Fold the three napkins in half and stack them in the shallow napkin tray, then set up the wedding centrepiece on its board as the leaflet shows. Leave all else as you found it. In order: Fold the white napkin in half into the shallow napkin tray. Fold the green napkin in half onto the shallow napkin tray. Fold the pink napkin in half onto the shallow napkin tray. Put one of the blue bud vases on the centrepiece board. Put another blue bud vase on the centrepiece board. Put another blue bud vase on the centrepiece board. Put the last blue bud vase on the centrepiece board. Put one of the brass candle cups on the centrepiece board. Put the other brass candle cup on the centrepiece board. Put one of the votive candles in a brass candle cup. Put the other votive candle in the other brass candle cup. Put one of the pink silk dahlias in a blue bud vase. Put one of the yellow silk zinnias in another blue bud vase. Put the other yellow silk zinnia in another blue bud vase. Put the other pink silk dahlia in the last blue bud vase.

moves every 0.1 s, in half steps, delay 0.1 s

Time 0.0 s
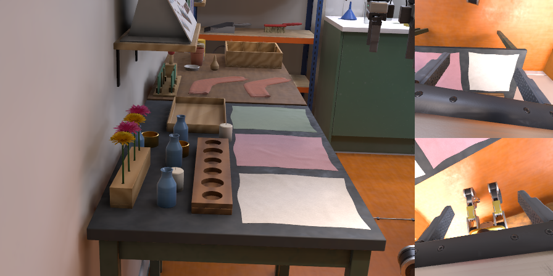C519 R618560634500600500521500598110e677524670 L618555552500600500480500402110e662529503

hold
B502500495
B506500483
B511500467
L498500503 B516499452
R500500503 B521499441
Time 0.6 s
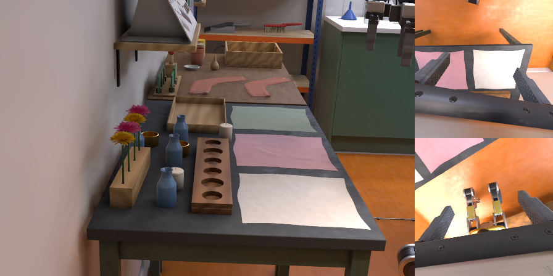C519 R618560640500600500527500596110e679524672 L612555559500600500473500404110e656529506

B523499434
B524499431
B523498432
B521498439
B517499449
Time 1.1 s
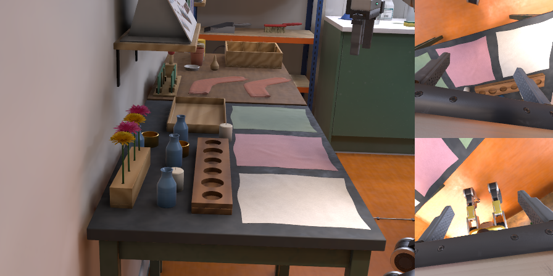C519 R620560666500600500550500587110e688524681 L595555588500600500450500413110e625528526

B513500463
B507500479
R498500499 B505500493
R500500497 L502500497 B511500500
B524500501
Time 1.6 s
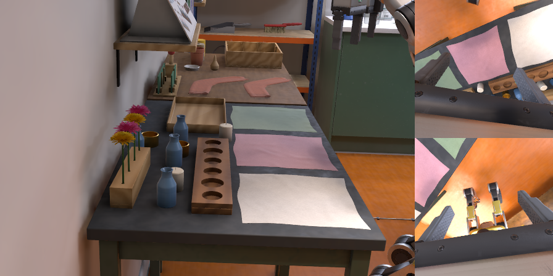C519 R623560675500600500558500582110e692524685 L590554601500600500442500418110e612528538

B539500500
B550500500
B558500500
B562500500
B562500500
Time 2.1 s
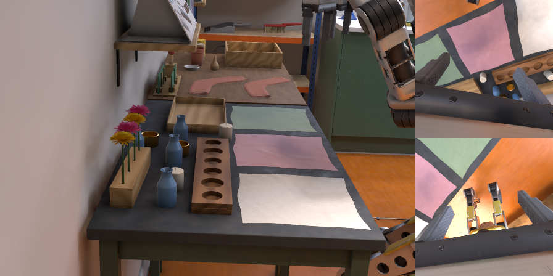C519 R603560689500600500558500582110e675524697 L571555614500600500442500418110e595529550

B559500500
B553500500
B544500500
B532500500
B518500500
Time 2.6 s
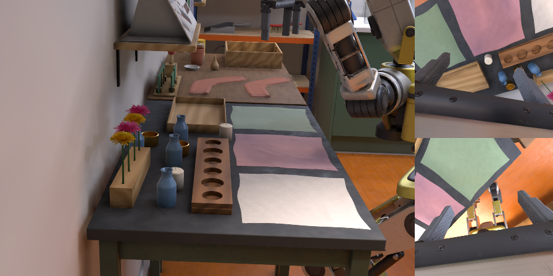C519 R579561706500600500558500582110e650524714 L547555631500600500442500418110e570529567

B506500501
B500500509
B500500521
L498500499 B503500535
B505500546
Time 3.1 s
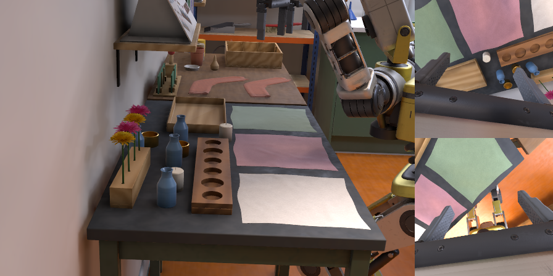C519 R574560704500600500554500584110e644524717 L545555628500600500446500416110e568529568

R498500499 L498500499 B505500556
L500500497 B505500564
B506500571
R498500499 B507500575
B507501577
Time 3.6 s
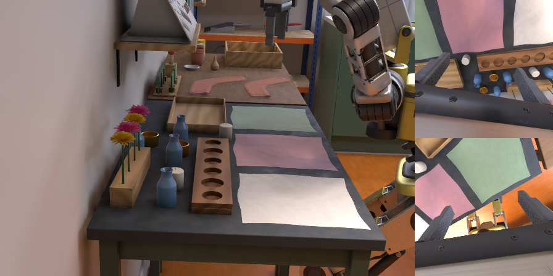C519 R557560687500600500534500594110e623524716 L546555606500600500467500406110e582529554

B506501576
B505501574
B505500569
B505500562
B505500553
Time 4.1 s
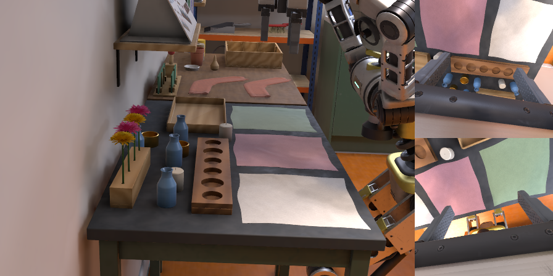C519 R543560662500600500507500600110e598524708 L554555582500600500493500400110e603529540

B504500543
B502500532
R500500503 L499500502 B501500519
hold
R500500503 L498500503 B500500501
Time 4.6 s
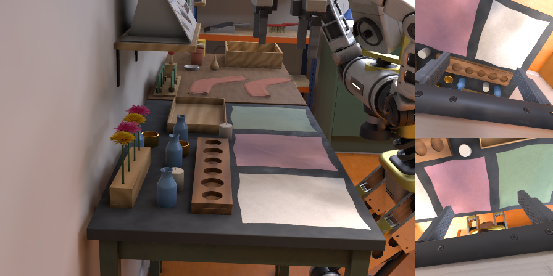C519 R539560650500600500494500600110e587524701 L560555571500600500506500400110e616529536

B500500501
B501500504
B501500506
B501500508
B500500509
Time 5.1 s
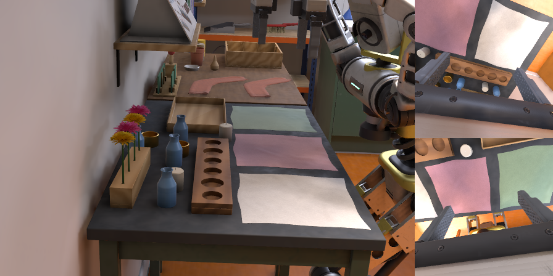C519 R538560649500600500493500600110e586524701 L560555571500600500507500400110e616529536

B500500510
B501500511
B501500512
B501500513
R500500500 B501500514
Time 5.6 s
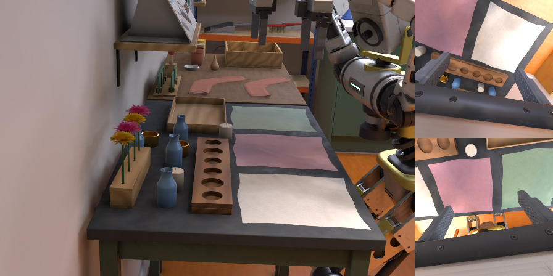C519 R537560645500600500489500599110e583524699 L563555568500600500511500401110e620529536

B502500515
B502500516
B501500517
B501500518
B501500518
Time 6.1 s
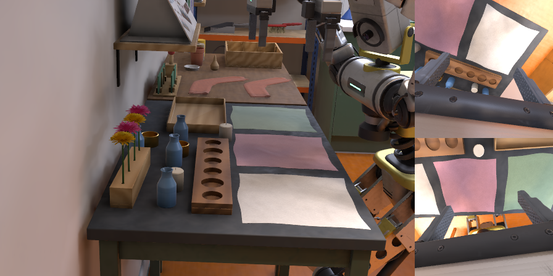C519 R536560639500600500483500599110e579524695 L566555563500600500517500401110e625529535

B502500517
B502500517
B501500518
B501500518
B501500517
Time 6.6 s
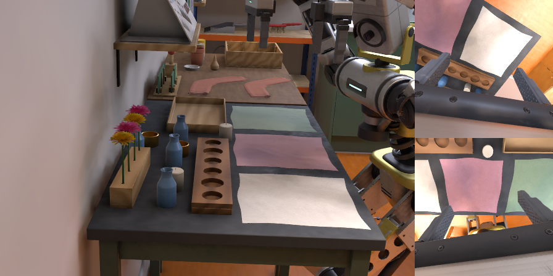C519 R535560632500600500477500597110e574524691 L570555559500600500524500403110e631529534

L500500500 B502500517
B501500517
B501500516
B501500514
B501500513
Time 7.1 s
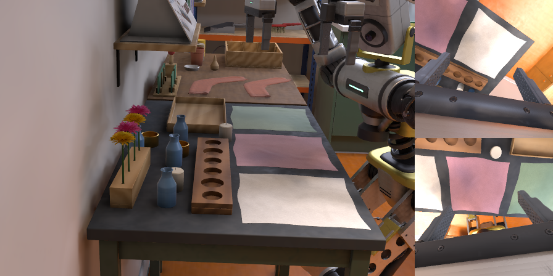C519 R535560626500600500471500596110e570524687 L575555555500600500529500404110e637529534

B501500513
B501500512
B501500511
B501500509
B501500507
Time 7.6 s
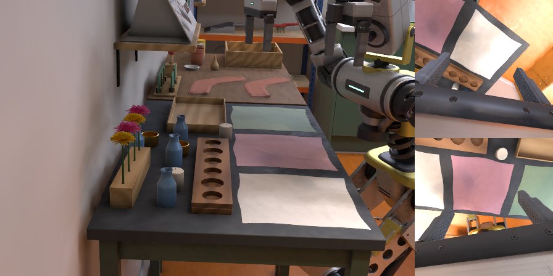C519 R535560621500600500466500594110e567524684 L578555552500600500534500406110e641529534

B501500506
B500500505
B500500503
hold
hold
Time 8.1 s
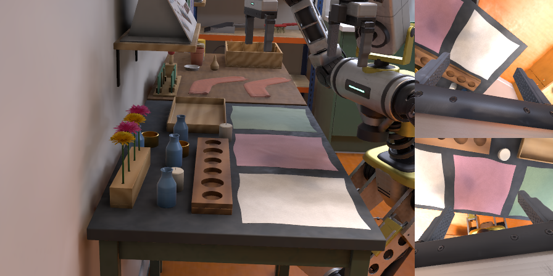C519 R535560620500600500465500594110e566524682 L579555551500600500535500406110e643529534

hold
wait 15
L501500498
L502498491500496503500
L505498484502492504500
L507496478505488507500e521506493
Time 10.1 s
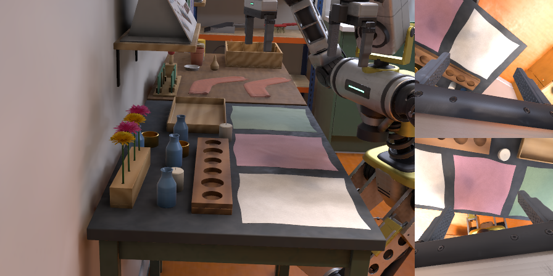C519 R535560620500600500465500594110e566524682 L579554550499600500537500407110e643529533

L509496469505482509500e529508492
L512496461507478511500e534512489
L516496454509476512500e540516485
L519498449509474515500e544520483
L522500443510472516500e548526481
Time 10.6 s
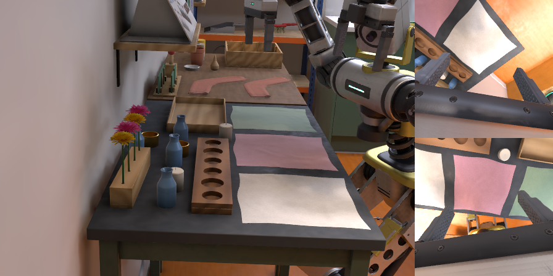C519 R535560619500600500465500594110e566524682 L583553540489599506553511416110e651532530

L524504437513470515500e550532481
L526510434518468516500e552538479
L526516434519466518500e551546477
L525524433522466517500e550552475
L520532432525466517500e545560475
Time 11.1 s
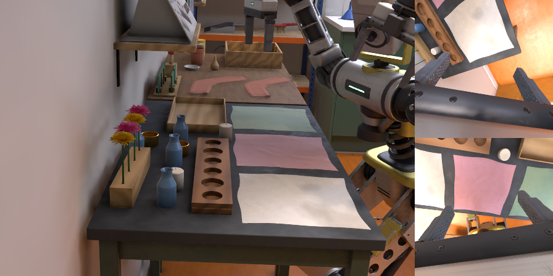C519 R535560620500600500465500594110e566524682 L590556523470594515572532438110e665541525

L518540435528468517500e539566472
L510548442530470516500e533572470
L499556449533472516500e523576470
L488562457536476513500e511580470
L473566469535480510500
